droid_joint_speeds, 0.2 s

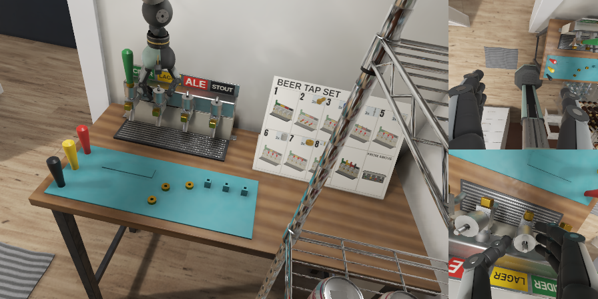R joints 93 26 -123 61 -62 17 17, 649 -277 180, 0 -1 -100, -39 92 0, 42, tips 0 -30 145, 23 28 146, 0 29 147, -23 28 147. L joints 143 19 -128 93 -72 48 -115, 537 145 543, 0 0 -100, 0 -100 0, 126, tips 0 76 145, 23 -74 147, 0 -74 147, -23 -74 147. Torso joints 897. Base. Camera -111 -552 671, 75 5 -66, 17 -98 12

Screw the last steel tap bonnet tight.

[0.01, -0.04, -0.10, -0.01, 0.09, 0.04, -1.87, 0.67, 0.000, 0.000, 0.000, 0.000, 0.000, 0.000, 0.000, 0.000, 0.000, 0.000, 0.005, 0.000, -0.03, 0.02, 0.01, 0.03, 0.02, -0.04, 0.03, 0.00, 0.000, 0.000, 0.000, 0.000, 0.000, 0.000, 0.000, 0.000, 0.000, 0.000, 0.000, 0.000, 0.016, 0.000, 0.000, 0.00]
